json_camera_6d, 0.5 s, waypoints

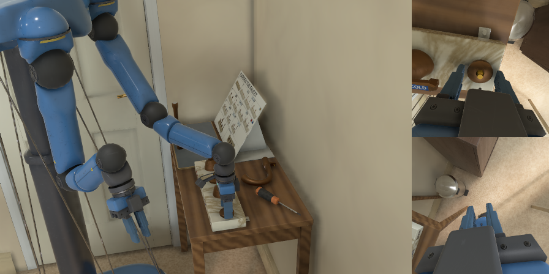R -175 262 1191, 31 93 18, -72 36 -59, 24. L 72 250 1550, 6 88 47, 13 46 -88, 61. Base. Camera 1009, -6 -88 -47
{"right": {"position": [-0.175, 0.262, 1.191], "rotation": [0.616, -0.050, -0.786, -0.725, 0.356, -0.590], "gripper": 0.024}, "left": {"position": [0.072, 0.250, 1.550], "rotation": [0.990, -0.116, 0.084, 0.128, 0.459, -0.879], "gripper": 0.061}, "base": [0.000, 0.000, 0.000]}

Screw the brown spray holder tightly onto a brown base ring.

{"right": {"position": [-0.175, 0.261, 1.191], "rotation": [0.616, -0.050, -0.787, -0.725, 0.356, -0.590], "gripper": 0.024}, "left": {"position": [0.008, 0.223, 1.575], "rotation": [0.951, -0.191, 0.243, 0.304, 0.430, -0.850], "gripper": 0.040}, "base": [0.000, 0.000, 0.000]}
